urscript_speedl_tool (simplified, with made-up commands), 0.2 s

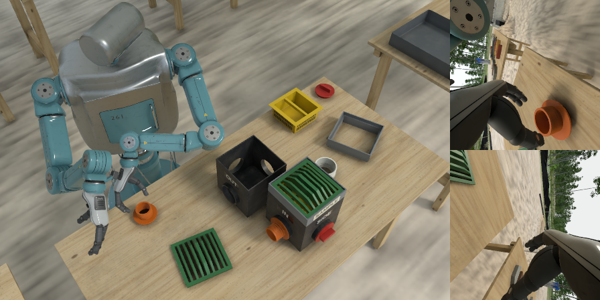R -434 1122 595, -55 76 -34, 53 0 -85, 96, tips 15 -12 123, 21 106 124, 4 106 125. L -356 1300 823, 44 84 -32, 71 -10 69, 71, tips 15 -3 124, 21 -90 125, 4 -90 125. Base. Camera 1397, -2 78 63, 100 3 0

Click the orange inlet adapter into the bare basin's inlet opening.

right: speedl(in_tool([0.000, 0.000, 0.000, 0.00, 0.00, 0.00]), a=5)
right: rq_move(0)
right: set_thumb([0.000, 0.000, 0.000])
right: set_index([0.000, 0.000, 0.000])
right: set_middle([0.000, 0.000, 0.000])
left: speedl(in_tool([0.007, -0.009, 0.004, -0.30, 0.01, -0.58]), a=5)
left: rq_move(64)
left: set_thumb([0.000, 0.000, 0.000])
left: set_index([0.000, 0.000, 0.000])
left: set_middle([0.000, 0.000, 0.000])
set_base([0.000, 0.000, 0.00])
